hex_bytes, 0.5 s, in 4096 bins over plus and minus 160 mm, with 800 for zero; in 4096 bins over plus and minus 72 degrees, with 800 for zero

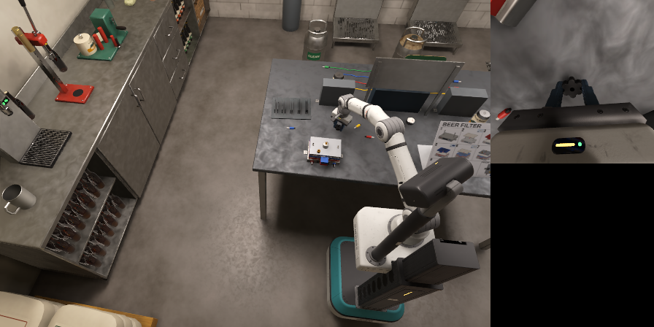R 474 1472 1153, 0 100 0, -73 0 69, 35. Base. Camera 1493, -5 85 53, 100 6 0

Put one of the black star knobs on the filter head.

8007FE6F6800800800FEA800800800
